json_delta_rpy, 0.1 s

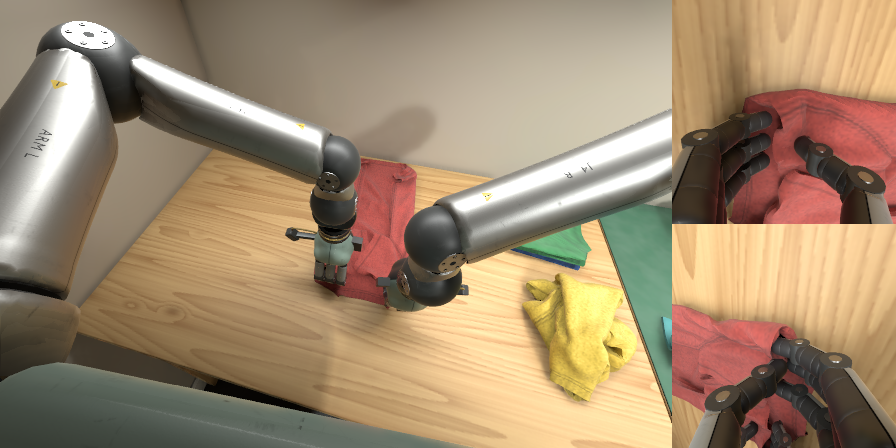R 414 -69 38, 37 4 -93, -92 -11 -37, 0, tips 0 -6 145, 23 -3 145, 0 10 149, -23 -5 144. L 450 71 25, 6 0 -100, 100 -6 6, 21, tips 0 19 143, 23 -20 146, 0 -20 146, -23 -20 146. Base. Head 10 52. Camera 129 13 600, 60 11 -79, 17 -99 0

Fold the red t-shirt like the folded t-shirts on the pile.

{"left": {"position": {"x": 1.3, "y": 0.2, "z": -0.3}, "grip": 0.16, "thumb": {"thumb_x": 0.0, "thumb_y": 7.3, "thumb_z": 3.6}, "index": {"index_x": 0.0, "index_y": -3.1, "index_z": 1.6}, "middle": {"middle_x": 0.0, "middle_y": -2.6, "middle_z": 1.8}, "ring": {"ring_x": 0.0, "ring_y": -3.7, "ring_z": 1.9}}}
